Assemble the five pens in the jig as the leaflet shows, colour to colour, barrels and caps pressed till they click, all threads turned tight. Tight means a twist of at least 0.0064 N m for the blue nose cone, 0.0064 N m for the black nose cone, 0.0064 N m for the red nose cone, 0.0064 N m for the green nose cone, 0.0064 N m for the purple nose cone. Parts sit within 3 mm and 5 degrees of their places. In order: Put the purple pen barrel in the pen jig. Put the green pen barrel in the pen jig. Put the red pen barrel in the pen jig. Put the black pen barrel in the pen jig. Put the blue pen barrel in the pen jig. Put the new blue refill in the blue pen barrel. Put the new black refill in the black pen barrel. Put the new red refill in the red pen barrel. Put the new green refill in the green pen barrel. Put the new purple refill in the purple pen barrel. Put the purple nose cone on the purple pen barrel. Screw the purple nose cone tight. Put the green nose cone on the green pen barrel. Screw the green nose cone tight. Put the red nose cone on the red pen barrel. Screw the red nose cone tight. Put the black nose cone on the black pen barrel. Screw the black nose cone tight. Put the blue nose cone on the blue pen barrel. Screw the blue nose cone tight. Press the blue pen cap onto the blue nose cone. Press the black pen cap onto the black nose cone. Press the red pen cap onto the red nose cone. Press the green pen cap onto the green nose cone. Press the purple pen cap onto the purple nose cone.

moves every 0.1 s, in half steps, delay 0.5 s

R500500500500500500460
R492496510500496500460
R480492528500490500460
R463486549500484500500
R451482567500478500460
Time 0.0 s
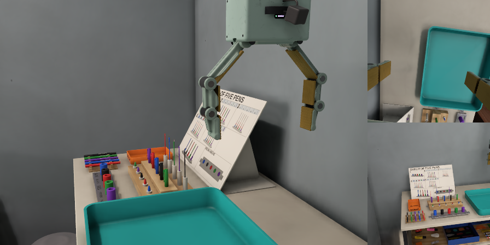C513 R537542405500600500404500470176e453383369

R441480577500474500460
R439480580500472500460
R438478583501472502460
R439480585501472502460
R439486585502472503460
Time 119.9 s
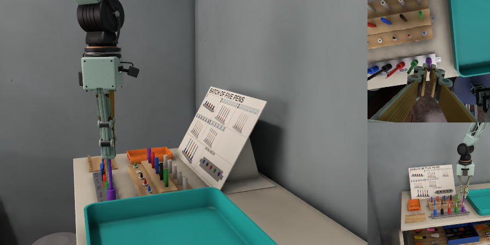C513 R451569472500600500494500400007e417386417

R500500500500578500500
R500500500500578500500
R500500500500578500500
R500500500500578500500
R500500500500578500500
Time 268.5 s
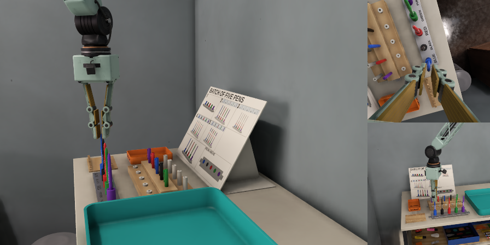C513 R434569524500600500400500506015e404403443

R500500500500422500500
R500500500500422500500
R500500500500424500500
R500500500500424500500
R500500500500422500500
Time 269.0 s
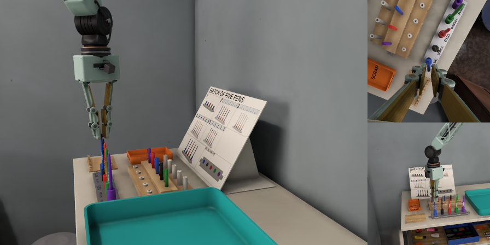C513 R434569524500600500423500436015e404403444

R500500500500422500500
R500500500500440500500
R500500500500460500500
R500500500500476500500
R500500500500488500500
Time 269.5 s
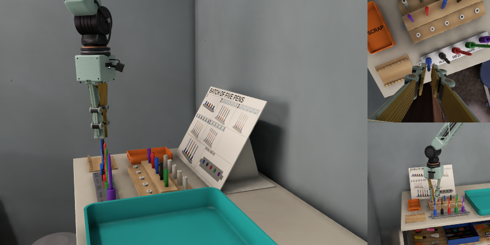C513 R434569524500600500480500402015e404403443

hold
hold
R500500500500500500492
hold
hold
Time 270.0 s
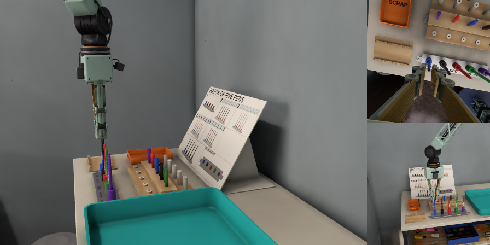C513 R434569524500600500537500407015e404403443

hold
hold
hold
R500500500500534500500
R500500500500568500500
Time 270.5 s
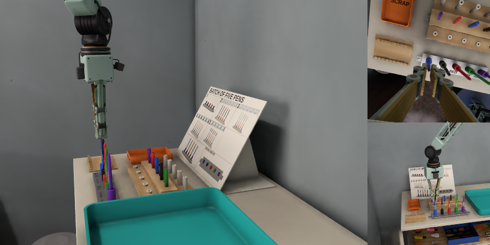C513 R434569524500600500539500408007e404403443

R500500500500578500500
R500500500500578500500
R500500500500578500500
R500500500500578500500
R500500500500578500500
R500500500500578500500
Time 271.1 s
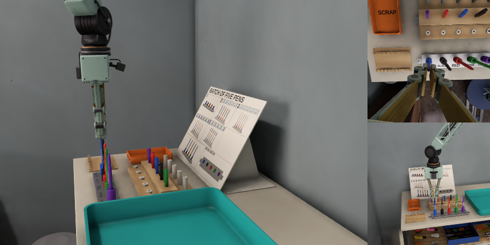C513 R434569525500600500514500401007e404403443

R500500500500578500500
R500500500500578500500
R500500500500578500500
R500500500500578500500
R500500500500578500500
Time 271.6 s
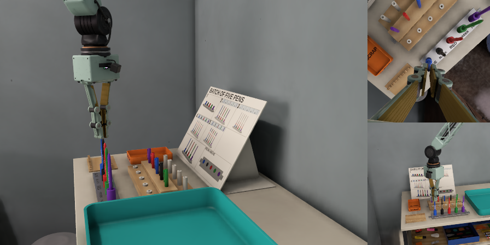C513 R434569525500600500437500423007e404403444

R500500500500578500500
R500500500500578500500
R500500500501578502500
R500500500501578502500
R500500500500578500500
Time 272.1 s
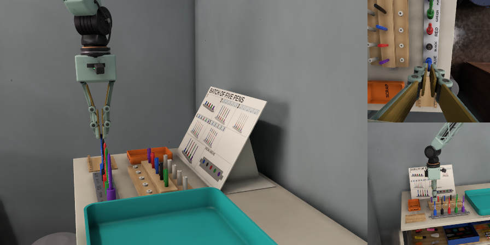C513 R434569525501600500401501487007e404403444

R500500500500578500500
R500500500500580500500
R500500500500580500500
R500500500500580500500
R500500500500582500500
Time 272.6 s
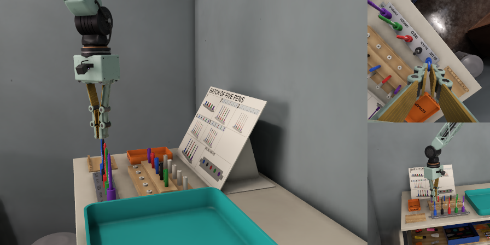C513 R434569525500600500415500552007e404403444

R500500500500582500500
R500500500500580500500
R500500500500580500500
R500500500500582500500
R500500500500580500500
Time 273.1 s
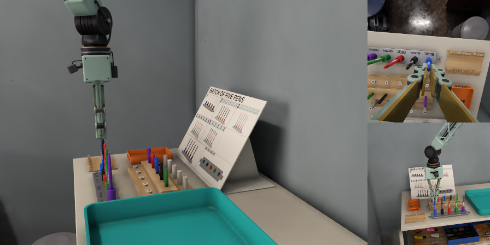C513 R434569525500600500483500599007e404403444

R500500500500580500500
R500498500500580500500
R500498500502578499500
R500500500502576499500
R500500500500576500500
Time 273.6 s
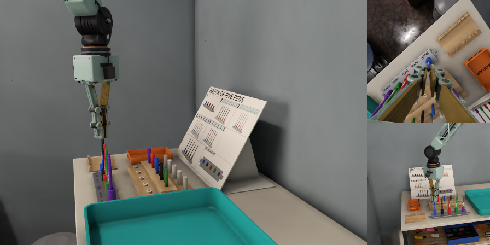C513 R434569525500600499558500582007e404404444

R500498500500566500500
R500498500500546500500
R500498500500526500500
R500500500500512500508
R500500500500506500500
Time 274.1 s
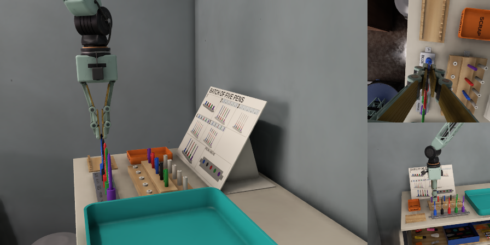C513 R434569525500600500598500520007e404403444

hold
hold
hold
R500500500501478502500
R500500500501446502500
